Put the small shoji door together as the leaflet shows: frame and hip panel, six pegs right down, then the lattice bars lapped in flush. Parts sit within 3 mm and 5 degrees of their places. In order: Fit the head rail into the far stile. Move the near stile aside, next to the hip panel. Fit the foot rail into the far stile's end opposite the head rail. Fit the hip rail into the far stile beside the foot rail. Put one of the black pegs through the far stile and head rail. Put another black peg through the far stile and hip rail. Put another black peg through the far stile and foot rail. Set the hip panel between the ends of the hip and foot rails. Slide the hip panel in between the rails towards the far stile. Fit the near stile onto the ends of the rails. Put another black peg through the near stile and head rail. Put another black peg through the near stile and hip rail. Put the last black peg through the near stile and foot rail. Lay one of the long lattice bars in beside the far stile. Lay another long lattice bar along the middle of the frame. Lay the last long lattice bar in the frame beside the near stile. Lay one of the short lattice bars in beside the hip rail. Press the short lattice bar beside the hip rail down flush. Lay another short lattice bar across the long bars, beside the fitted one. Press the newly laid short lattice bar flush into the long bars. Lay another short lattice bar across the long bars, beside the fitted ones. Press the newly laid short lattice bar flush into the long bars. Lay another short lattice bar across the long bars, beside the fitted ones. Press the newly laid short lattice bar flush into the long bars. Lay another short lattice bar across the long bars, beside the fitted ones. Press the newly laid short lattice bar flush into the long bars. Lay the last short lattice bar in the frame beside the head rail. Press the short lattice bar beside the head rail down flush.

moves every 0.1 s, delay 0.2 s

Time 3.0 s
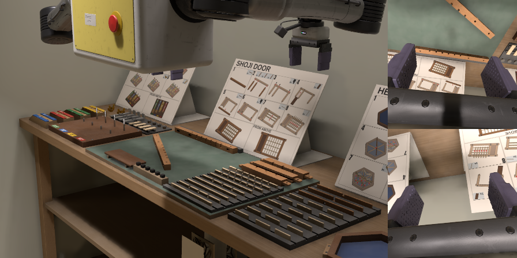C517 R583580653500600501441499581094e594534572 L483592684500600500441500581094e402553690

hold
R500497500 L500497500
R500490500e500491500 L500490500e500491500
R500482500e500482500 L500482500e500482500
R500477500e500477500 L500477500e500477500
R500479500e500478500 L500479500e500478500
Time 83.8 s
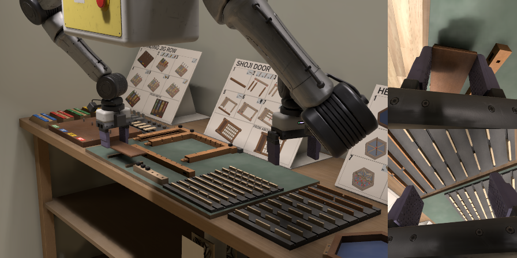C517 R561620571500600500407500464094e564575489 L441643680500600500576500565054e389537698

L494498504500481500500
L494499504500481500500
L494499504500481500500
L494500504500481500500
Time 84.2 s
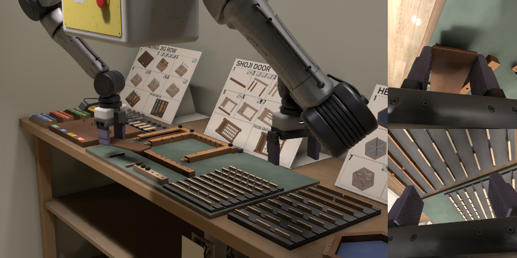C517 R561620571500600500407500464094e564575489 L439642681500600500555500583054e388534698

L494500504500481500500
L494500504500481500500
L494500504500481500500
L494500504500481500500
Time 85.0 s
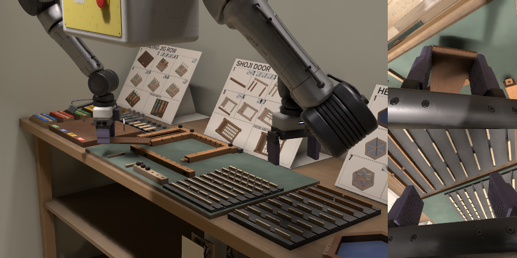C517 R561620571500600500407500464094e564575489 L434642684500600500503500600054e386531698

L494501504500481500500
L494501504500481500500
L494502504500481500500
L494502503500481500500
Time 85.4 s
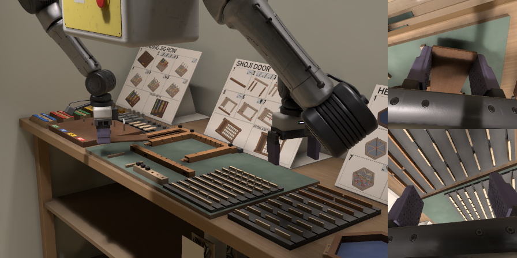C517 R561620571500600500407500464094e564575489 L432642686500600500475500597054e386529698

L495502503500481500500
L495504504500483500500
L496509503500488500500
L498514501500493500500
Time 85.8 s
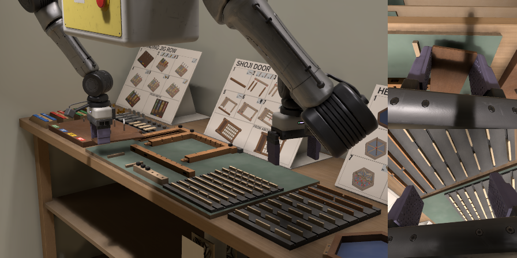C517 R561620571500600500407500464094e564575489 L430643688500600500450500586054e386529698

L499514500
L500510500500499500500
L500505500
hold
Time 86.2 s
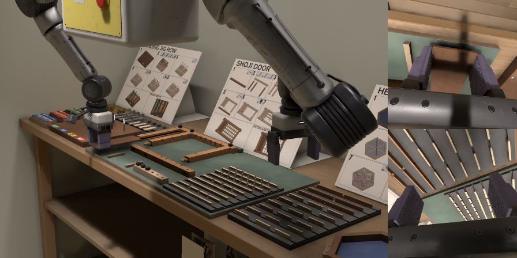C517 R561620571500600500407500464094e564575489 L429648688500600500442500581054e385534696

hold
hold
L500501501
L501503501
L502505501
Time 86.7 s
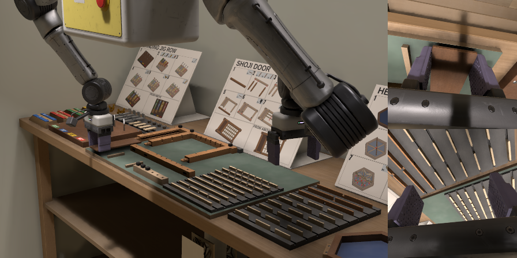C517 R561620571500600500407500464094e564575490 L429649688500600500442500581054e385535696

L503504502
L504502503
L505500504
L506500503
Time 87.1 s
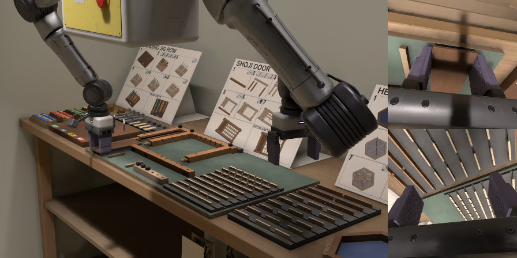C517 R561620571500600500407500464094e564575490 L430651689499600500442500581054e385537696

L505500503
L505500503
L505500504
L505500504
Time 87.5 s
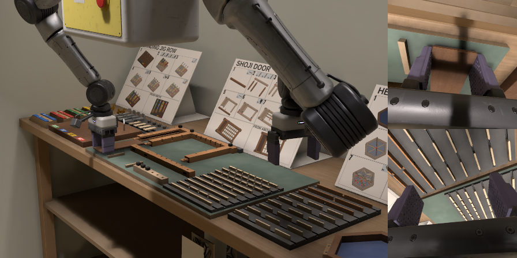C517 R561620571500600500407500464094e564575490 L432651690500600500442500581054e386537696

L505500504
L504500504
L504500504
L504500503
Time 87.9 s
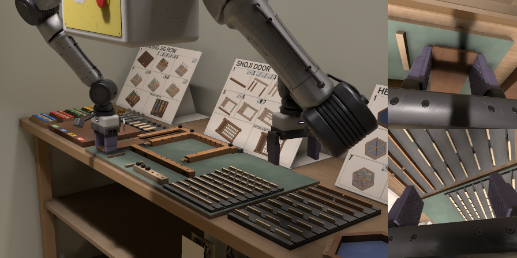C517 R561620571500600500407500464094e564575490 L434651692500600500442500581054e387538696

hold
hold
hold
L505500503
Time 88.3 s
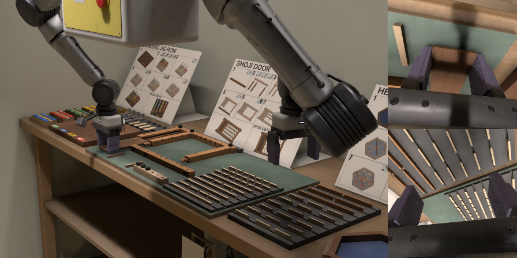C517 R561620571500600500407500464094e564575490 L435651693500600500442500581054e387539696

L510500507
L513500509
L511499508
L506499505
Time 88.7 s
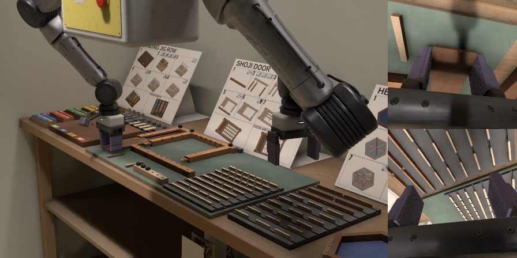C517 R561620571500600500407500464094e564575490 L438651695500600500442500581054e388541696

L502500502500500499510
L501500500500500499507
L500500500
hold
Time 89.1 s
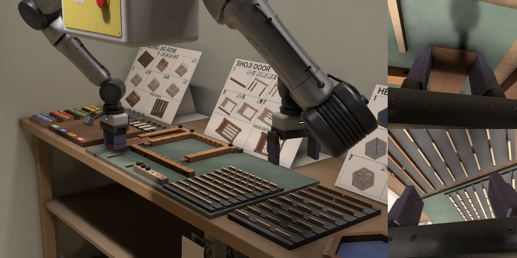C517 R561620571500600500407500464094e564575490 L440651696500600500442500581054e388541696

hold
hold
L499500499
L491501494
L482503487
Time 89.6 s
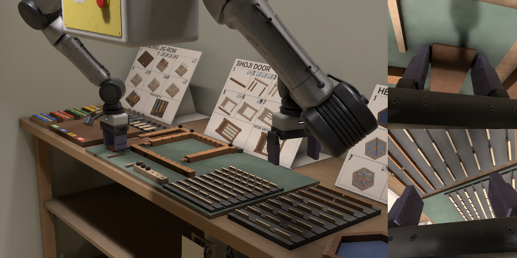C517 R561620571500600500407500464094e564575490 L440651696500600500442500581061e388541696

L476504483
L478503484
L487502490
hold
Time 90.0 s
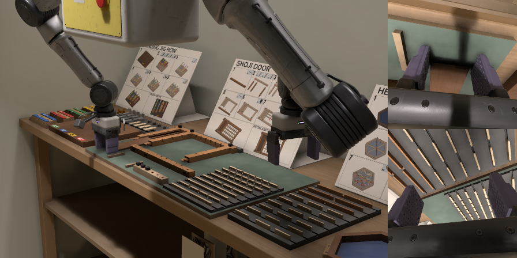C517 R561620571500600500407500464094e564575489 L432652690500600500442500581061e386538695

L500500500
L500500500500500500460
L500500500500500500460
L500500500500500500460
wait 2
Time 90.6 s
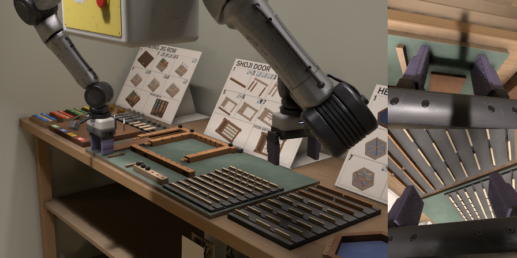C517 R561620571500600500407500464094e564575489 L431652689500600500442500581061e386538695

hold
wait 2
L500500500500500500468
hold
hold
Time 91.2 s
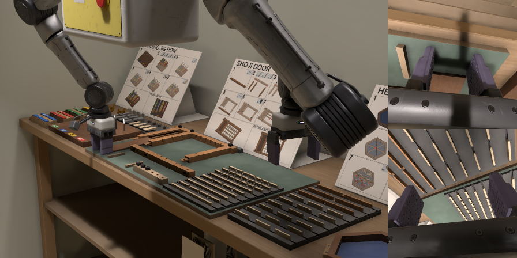C517 R561620571500600500407500464094e564575490 L431652689500600500442500581039e386538695

hold
L501500501
L506500504
L512499509
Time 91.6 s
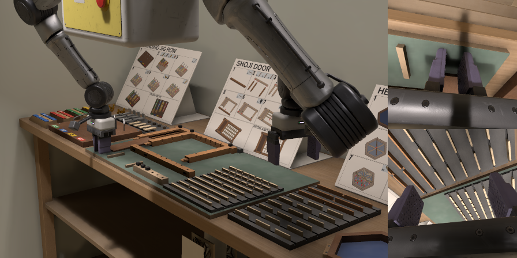C517 R561620571500600500407500464094e564575490 L431652689500600500442500581020e386538695

L519499514
L525498518
L532498522
L536499526
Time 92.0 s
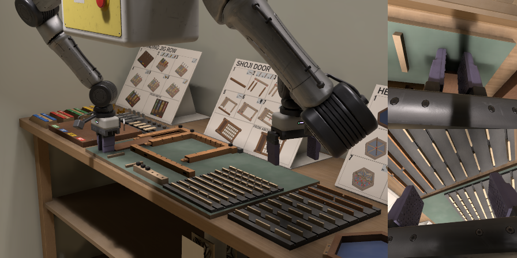C517 R560621571500600500407500464094e564575490 L435652693500600499442500581020e388541695

L535500524e517517504
L533500524
L530499522
L522500516
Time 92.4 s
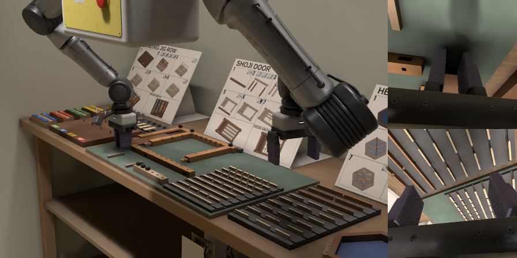C517 R561621571500600500407500464094e564575489 L450652703500600500442500581020e394548697

L513500510
L508500505
L504500503
hold
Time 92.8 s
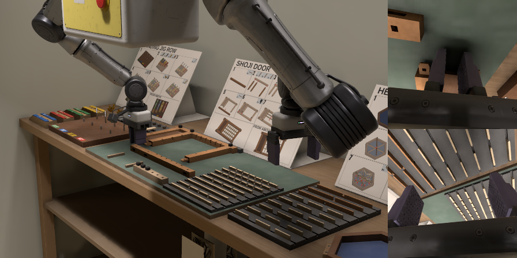C517 R561620571500600500407500464094e565575490 L458652709500600500442501581020e398551697

hold
hold
L497496498
L495492497
L496489498
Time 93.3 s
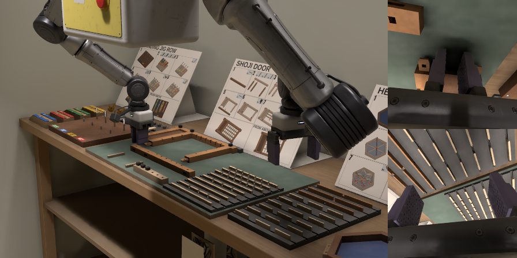C517 R561620571500600500407500464094e564575489 L459652710500600500442500581020e398551697

L499488499
L502484497500502500500
L503481493500505500508
L507484487500511500500
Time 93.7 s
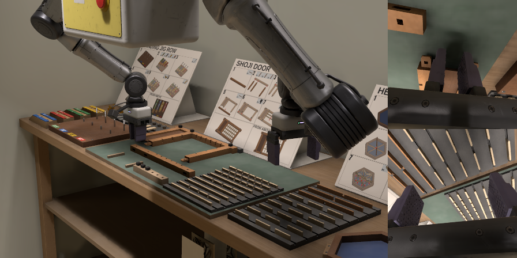C517 R561620571500600500407500464094e564575489 L457647708500600500442500581020e396547698

L510490480500516500500
L512493476500519500500
L512494475500520501500
L512494475500521501500
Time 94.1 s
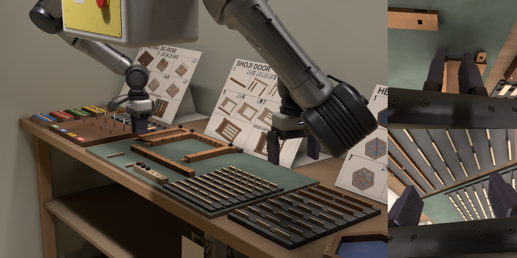C517 R561620571500600500407500464094e564575489 L461641702500600500457500590029e396545699

L513495475500520500500
L513496475500520500500
L512498475500520500500
L512499475500520500500
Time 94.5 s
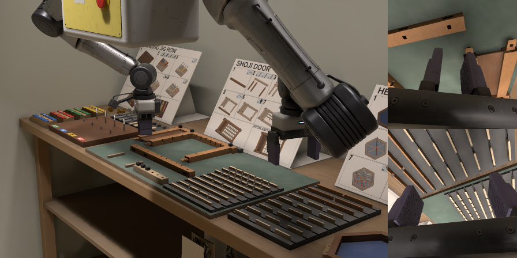C517 R561620571500600500407500464094e565575490 L466639692500600500485500599028e398548699

L512500475499520500500
L513500476499520500500
L512500475500520500500
L512500475500520500500
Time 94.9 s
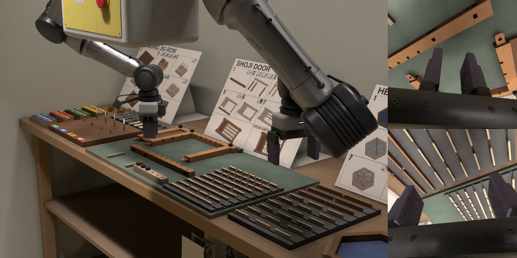C517 R561620571500600500407500464094e565575490 L471638682500600500515500599028e401554698

L512500475500520500500
L513501475500520500500
L512503475500520500500
L512505475500520500500
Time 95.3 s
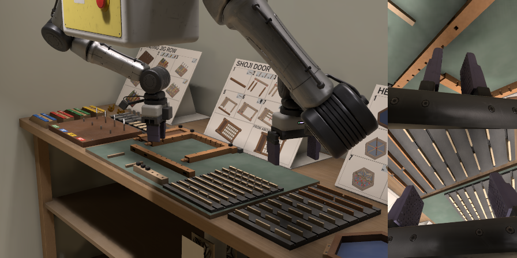C517 R561620571500600500407500464094e565575490 L476638671500600500543500590028e406560696

L512506475500520500500
L513507475500520500500
L512507477500519500500
L509505482500515500500
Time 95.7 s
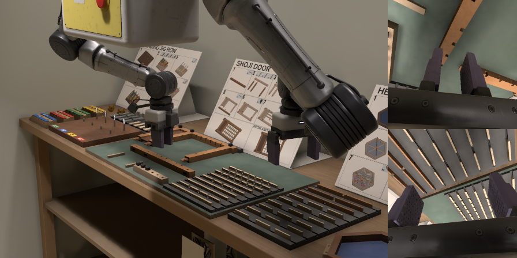C517 R561620571500600500407500464094e565575490 L481640661500600500567500574028e413567693

L506503488500510500500
L503502494500505500500
L501501498500502500500
hold
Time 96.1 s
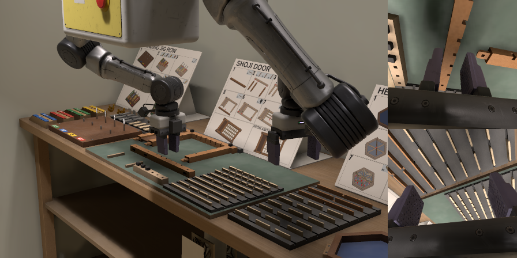C517 R561620571500600500407500464094e565575490 L485642654500600500580500560028e417571692

hold
L500509500
L500518500
L499520499
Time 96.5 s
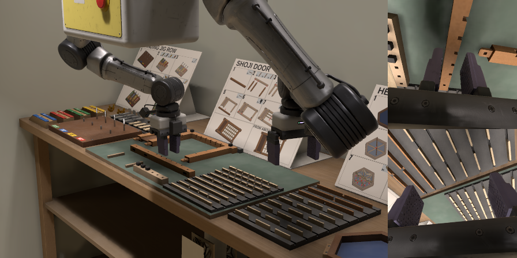C517 R561620571500600500407500464094e564575489 L485643654500600500581500559028e417571691

L499516499
L500510500
hold
hold
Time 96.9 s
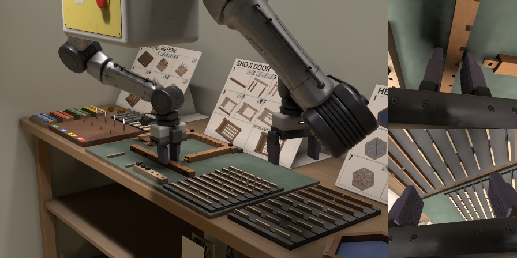C517 R561620571500600500407500464094e564575489 L484650653500600500581500559028e418574689

L500499501500500500472
hold
hold
hold
hold
